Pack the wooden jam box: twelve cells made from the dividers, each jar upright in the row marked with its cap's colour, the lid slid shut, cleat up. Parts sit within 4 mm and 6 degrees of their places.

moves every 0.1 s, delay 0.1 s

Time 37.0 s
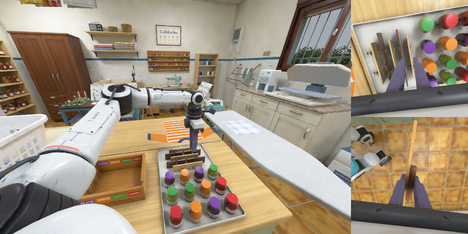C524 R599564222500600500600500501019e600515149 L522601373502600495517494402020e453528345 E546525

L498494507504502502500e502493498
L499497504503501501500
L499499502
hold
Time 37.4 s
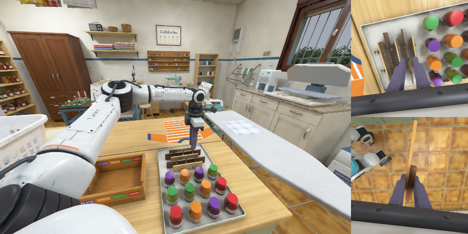C524 R599564222501600500600499501019e600515149 L522599376500600500514500401020e454525344 E546525

L500500500
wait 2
L499504500
L496509500
L492519501500499500500
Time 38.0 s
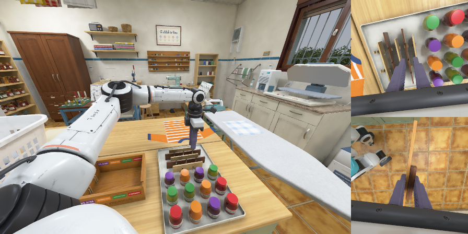C524 R599564222500600500600500501019e600515149 L521600376500600500514500401020e453525344 E546525

L488530502500497500500
L487537502
L488537502500498500500e494512502
L491535502500498500500e499510502
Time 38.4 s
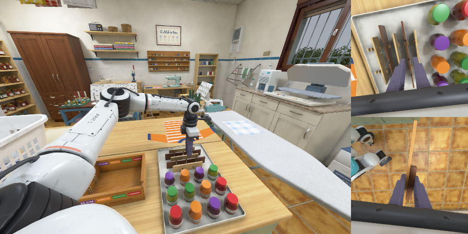C524 R599564222500600500600500501019e600515149 L517613376500600500517500401020e450530345 E546525

L496533501
L499528500
L500520499
L500511500
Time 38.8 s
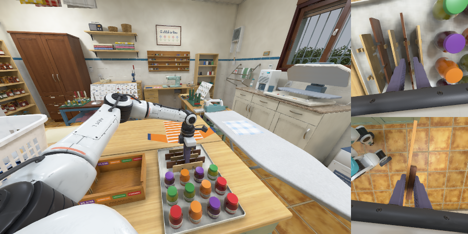C524 R599564222501600500600499501019e600515149 L515627377500600500519500402020e451535346 E546525

hold
hold
L500500500500500500480
L500500500
hold
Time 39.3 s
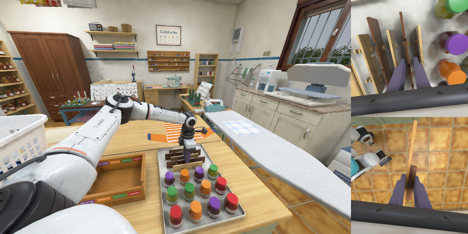C524 R599564222500600500600500501019e600515149 L515628377500600500519500402020e451536347 E546525

hold
hold
L500494500
L500486500
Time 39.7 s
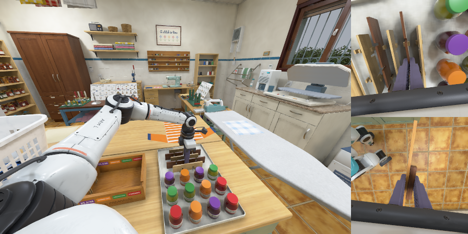C524 R599564222500600500600500501019e600515149 L515628377500600500519500402004e451536346 E546525

L500471500
L500457500e495482497
L496449499500499500500e491477495
L490449497500498500500
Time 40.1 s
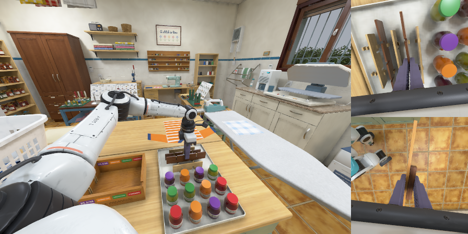C524 R599564222500600500600500501019e600515149 L515617377500600500519500402004e449531346 E546525

L475462494499497501500
L458480491499497501500
L448494488499497500500
L445500487499497500500
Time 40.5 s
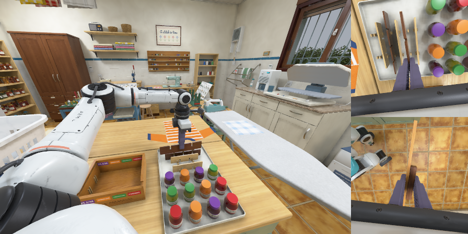C524 R599564222500600500600500501019e600515149 L504600375500600500522500403004e436526343 E546525

L445502487499497501500
L445502487500497501500
L444502487500497501500
L444502487499497501500
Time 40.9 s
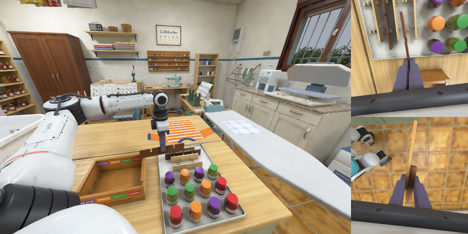C524 R599564222500600500600500501019e600515149 L481600369501600501527500404004e413536335 E546525

L444503487
L445503487499498501500
L446503488499497501500
L446502488500497501500
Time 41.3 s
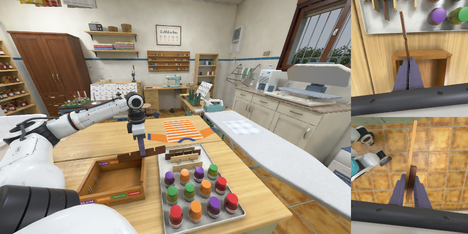C524 R599564222500600500600500501019e600515149 L457601364501600500530500405004e396551322 E546525

L454502490e480511469
L468501493499499501500e486500478
L483500496499499502500e493495490
L493500499500499501500e497497496
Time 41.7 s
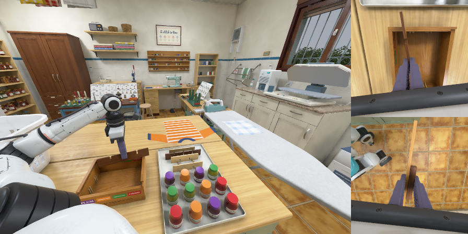C524 R599564222501600500600499501019e600515149 L438602360501600500533500406004e388558309 E546525

Le499499499
L500500500
hold
L497500498500499500500
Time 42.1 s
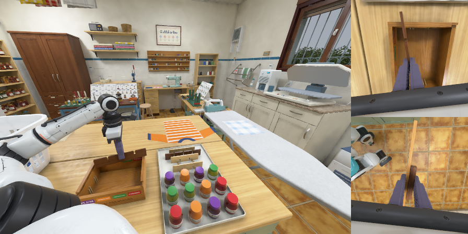C524 R599564222500600500600500501019e600515149 L436602359500600500534500406004e387557308 E546525

L491500495500498500500e495498491
L486500493500498500500e492496486
L485500492500498500500e491494484
L490500494500498500500e494496489
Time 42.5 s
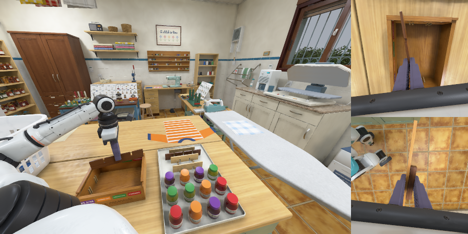C524 R599564222501600500600499501019e600515149 L432602357500600500536500407004e385557304 E546525

L496500497e498498496
hold
hold
L499508500e498495497
